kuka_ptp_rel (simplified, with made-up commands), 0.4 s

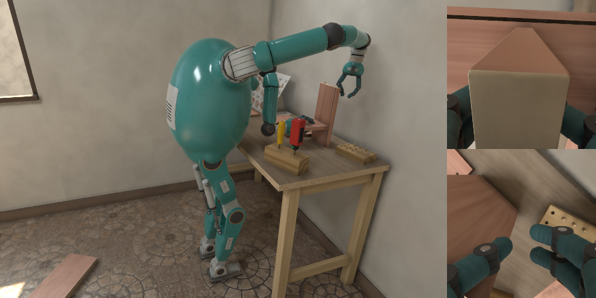R joints 110 43 -103 53 124 -83 77, 591 -181 1034, -5 7 -100, 64 -76 -8, 15, tips 0 -17 146, 12 15 147, -12 15 147. L joints 102 -18 -141 82 -154 100 -21, 471 -100 864, 100 -10 0, 0 1 -100, 11, tips 0 14 144, 12 -14 146, -12 -14 146. Torso joints 485. Base. Camera -434 -1180 1325, 34 85 -41, 93 -37 1

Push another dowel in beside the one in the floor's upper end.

R: PTP_REL {A1 -6.65, A2 6.67, A3 -2.91, A4 9.00, A5 -3.45, A6 10.11, A7 5.84}
R: GRIP(15.0)
L: GRIP(0.0)
